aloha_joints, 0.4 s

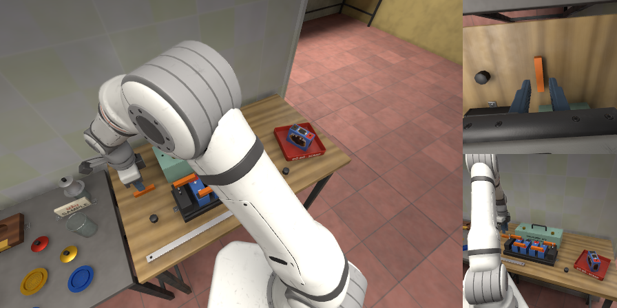R joints -65 35 99 -1 46 -63, 294 500 811, 0 0 -100, 78 63 0, 28. Torso joints 387. Base. Head 8 53. Camera -2 161 1410, 60 9 -79, 14 -99 0
[-1.136, 0.607, 1.729, -0.009, 0.808, -1.106, 0.25, 0.387, 0.000, 0.000, 0.000, 0.141, 0.917]

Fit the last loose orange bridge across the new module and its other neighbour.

[-1.135, 0.610, 1.733, -0.008, 0.798, -1.107, 0.25, 0.387, 0.000, 0.000, 0.000, 0.139, 0.916]
